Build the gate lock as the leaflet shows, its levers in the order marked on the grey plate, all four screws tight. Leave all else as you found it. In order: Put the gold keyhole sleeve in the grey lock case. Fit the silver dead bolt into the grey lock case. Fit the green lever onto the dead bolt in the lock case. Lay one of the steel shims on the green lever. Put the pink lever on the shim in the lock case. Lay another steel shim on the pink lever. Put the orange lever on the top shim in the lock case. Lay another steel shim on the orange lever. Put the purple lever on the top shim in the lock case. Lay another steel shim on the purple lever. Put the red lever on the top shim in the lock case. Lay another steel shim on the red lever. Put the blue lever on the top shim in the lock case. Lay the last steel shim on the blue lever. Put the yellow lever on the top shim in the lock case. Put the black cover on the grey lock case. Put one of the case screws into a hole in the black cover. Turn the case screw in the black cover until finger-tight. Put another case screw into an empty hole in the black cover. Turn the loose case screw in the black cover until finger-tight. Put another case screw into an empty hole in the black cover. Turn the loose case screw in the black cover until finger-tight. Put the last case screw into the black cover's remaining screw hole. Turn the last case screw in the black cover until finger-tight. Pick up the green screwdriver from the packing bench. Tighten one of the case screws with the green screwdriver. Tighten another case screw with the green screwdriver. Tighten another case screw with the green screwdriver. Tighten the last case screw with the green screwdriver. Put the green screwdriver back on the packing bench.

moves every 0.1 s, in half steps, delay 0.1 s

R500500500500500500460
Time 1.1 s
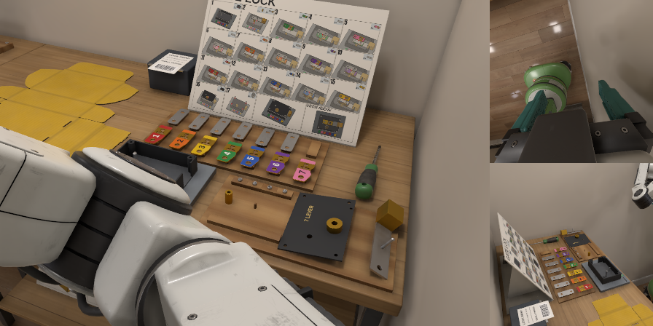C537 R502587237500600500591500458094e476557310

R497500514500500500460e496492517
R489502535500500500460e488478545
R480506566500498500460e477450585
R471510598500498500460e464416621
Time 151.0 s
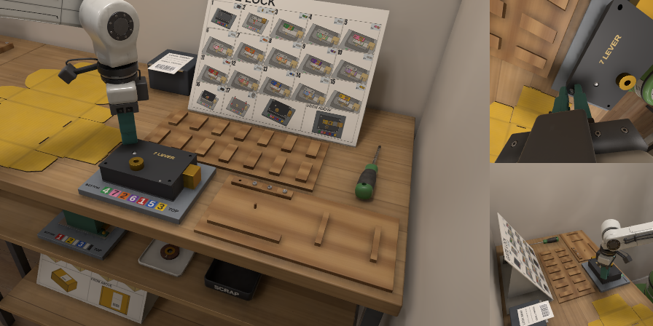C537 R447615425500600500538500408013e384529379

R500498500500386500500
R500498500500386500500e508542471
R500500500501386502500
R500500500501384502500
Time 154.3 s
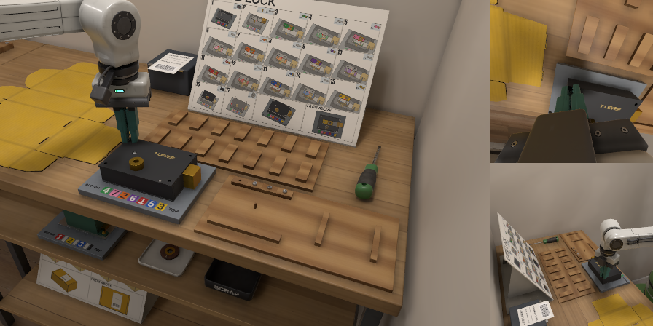C537 R447615425501600501600500496007e386542370

R498500497498616501500e490448534
R496500498499614503500
R495500496499614503500
R493500497501616502500
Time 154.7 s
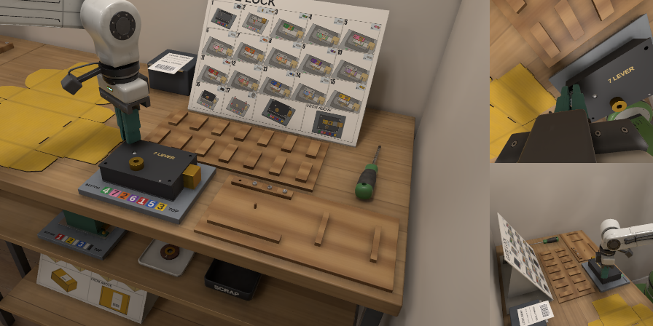C537 R448615425501600500564500423007e384532377

R494500499501616502500e497454530
R494500499499616503500
R494500499499616503500
R494500499501614502500
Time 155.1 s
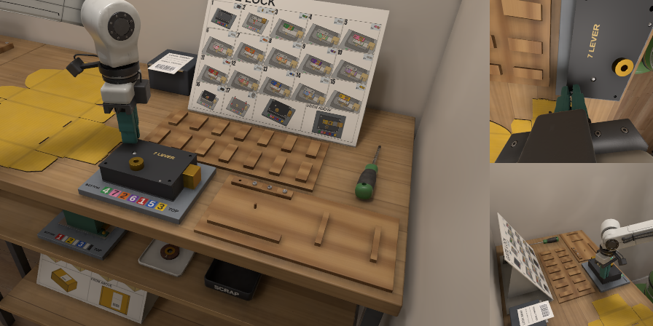C537 R448615424501600500474500403007e384522384

R493500500501614502500
R494500501501616502500e509460525
R494500501501616502500
R494500501501616502500
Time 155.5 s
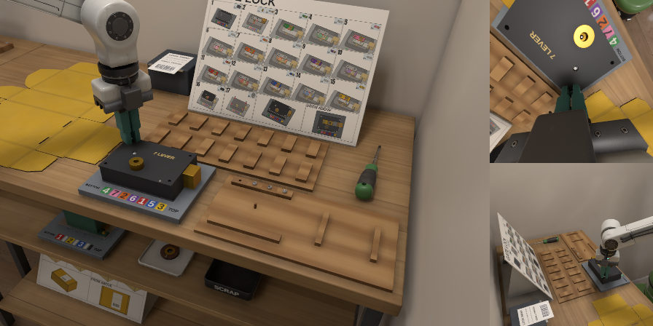C537 R447616424501600500416501445007e385517387

R495500503501616502510
R497498502501616502506
R497498502503608501500e509470518
R497498502503568501500
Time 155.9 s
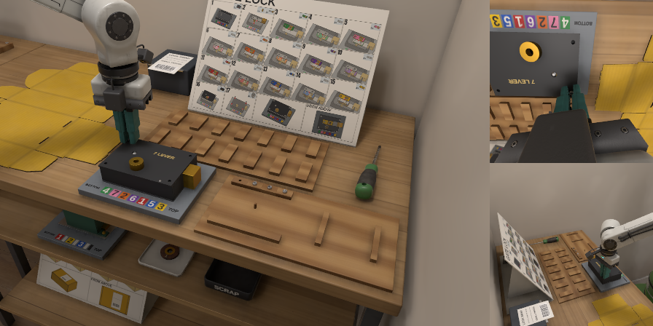C537 R447615425500600500406500534018e387510392

R500500500500526500500
hold
hold
hold
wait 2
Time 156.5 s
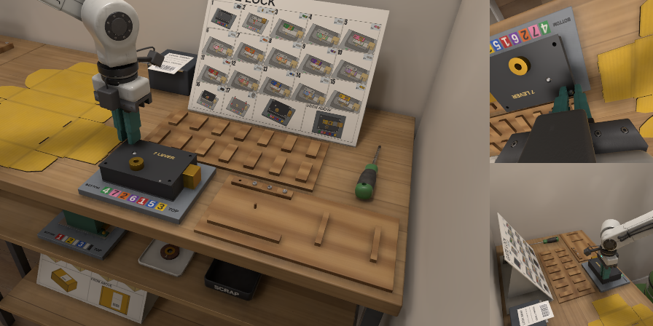C537 R447616425500600500411500545013e388509393

R505478497501494502505
R519462493501486502500
R553468484500460500500
R588486471499432498500
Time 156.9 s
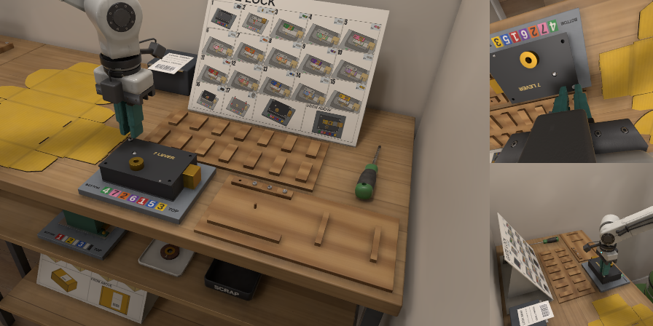C537 R452610423500600500405500532013e389507394

R613496466500416500500e549564522
R619498464500408500500e559578520
R621500463500404500500
R620500461500404500500
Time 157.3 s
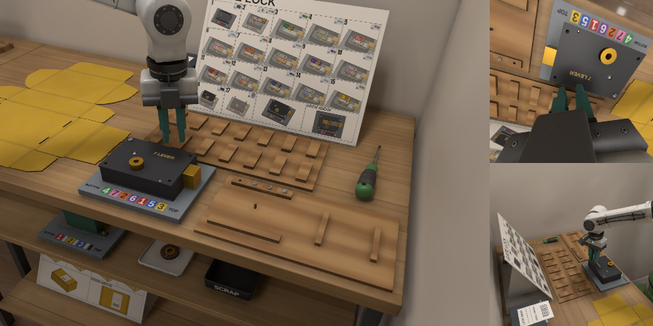C537 R473610417500600500403500476018e397517398

R621500460500406500500
R620500461500408500500
R608506466500414500500
R593514471500426500500
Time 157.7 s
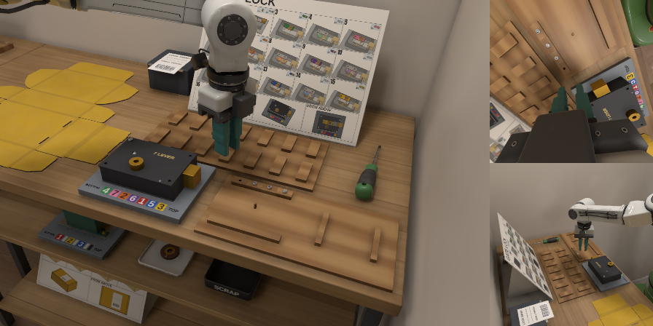C537 R499610409500600500439500421018e415531402

R559536482500452500500e558540495
R528556492500478500500
R506556499
R502540499
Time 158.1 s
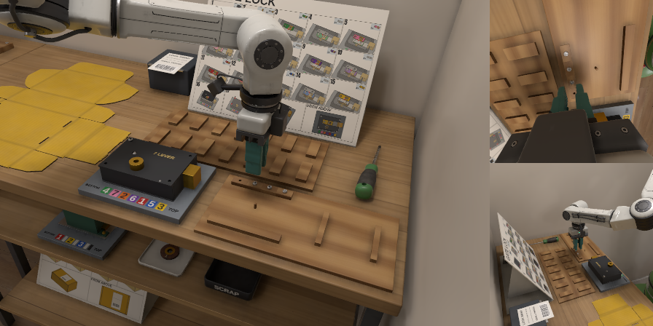C537 R509620405500600500465500406018e429542400

R498520501
hold
hold
hold
R499506498
